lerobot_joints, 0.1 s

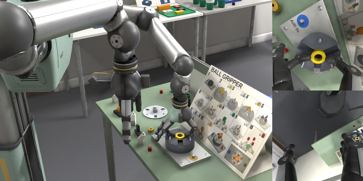R joints 152 61 -131 138 -81 29 69, 361 -303 395, 0 0 -100, 0 100 0, 126, tips 0 -75 145, 23 74 147, 0 74 147, -23 74 147. L joints 77 21 -108 82 -67 -9 -30, 522 104 56, 0 0 -100, 100 -3 0, 35, tips 0 28 129, 23 -91 138, 0 -24 130, -23 -90 138. Torso joints 810. Base. Camera 440 -1092 897, -6 88 -46, 100 5 -4
{"right_j1.pos": 151.7, "right_j2.pos": 61.4, "right_j3.pos": -131.1, "right_j4.pos": 138.2, "right_j5.pos": -81.2, "right_j6.pos": 28.8, "right_j7.pos": 68.9, "right_grip.pos": 100, "right_thumb_x.pos": 0.0, "right_thumb_y.pos": -75.3, "right_thumb_z.pos": 145.1, "right_index_x.pos": 23.0, "right_index_y.pos": 73.7, "right_index_z.pos": 146.7, "right_middle_x.pos": 0.0, "right_middle_y.pos": 73.7, "right_middle_z.pos": 146.7, "right_ring_x.pos": -23.0, "right_ring_y.pos": 73.6, "right_ring_z.pos": 146.7, "left_j1.pos": 77.5, "left_j2.pos": 20.7, "left_j3.pos": -107.6, "left_j4.pos": 82.4, "left_j5.pos": -66.6, "left_j6.pos": -8.9, "left_j7.pos": -30.1, "left_grip.pos": 27, "left_thumb_x.pos": 0.0, "left_thumb_y.pos": 28.4, "left_thumb_z.pos": 129.0, "left_index_x.pos": 23.0, "left_index_y.pos": -90.6, "left_index_z.pos": 138.0, "left_middle_x.pos": 0.0, "left_middle_y.pos": -24.0, "left_middle_z.pos": 129.8, "left_ring_x.pos": -23.0, "left_ring_y.pos": -90.5, "left_ring_z.pos": 138.1, "t1.pos": 809.9, "forward.pos": 0.0, "left.pos": 0.0, "turn_left.pos": 0.0}

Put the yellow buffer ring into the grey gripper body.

{"right_j1.pos": 151.7, "right_j2.pos": 61.4, "right_j3.pos": -131.0, "right_j4.pos": 138.2, "right_j5.pos": -81.2, "right_j6.pos": 28.9, "right_j7.pos": 68.9, "right_grip.pos": 100, "right_thumb_x.pos": 0.0, "right_thumb_y.pos": -75.3, "right_thumb_z.pos": 145.1, "right_index_x.pos": 23.0, "right_index_y.pos": 73.6, "right_index_z.pos": 146.8, "right_middle_x.pos": 0.0, "right_middle_y.pos": 73.6, "right_middle_z.pos": 146.8, "right_ring_x.pos": -23.0, "right_ring_y.pos": 73.6, "right_ring_z.pos": 146.8, "left_j1.pos": 77.5, "left_j2.pos": 20.7, "left_j3.pos": -107.6, "left_j4.pos": 82.3, "left_j5.pos": -66.7, "left_j6.pos": -8.7, "left_j7.pos": -30.1, "left_grip.pos": 16, "left_thumb_x.pos": 0.0, "left_thumb_y.pos": 26.4, "left_thumb_z.pos": 128.0, "left_index_x.pos": 23.0, "left_index_y.pos": -90.3, "left_index_z.pos": 138.2, "left_middle_x.pos": 0.0, "left_middle_y.pos": -20.4, "left_middle_z.pos": 128.5, "left_ring_x.pos": -23.0, "left_ring_y.pos": -90.1, "left_ring_z.pos": 138.3, "t1.pos": 809.7, "forward.pos": 0.0, "left.pos": 0.0, "turn_left.pos": 0.0}
